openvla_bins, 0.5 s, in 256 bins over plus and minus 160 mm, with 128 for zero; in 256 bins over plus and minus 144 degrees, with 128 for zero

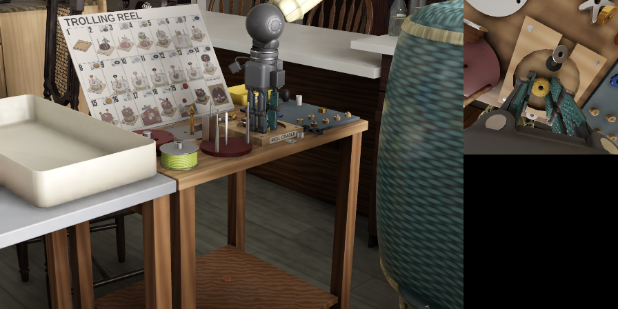R 72 -75 1576, -1 94 33, 63 -25 74, 29. Camera 473, 1 -95 -33

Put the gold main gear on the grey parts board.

153 94 163 128 128 128 48
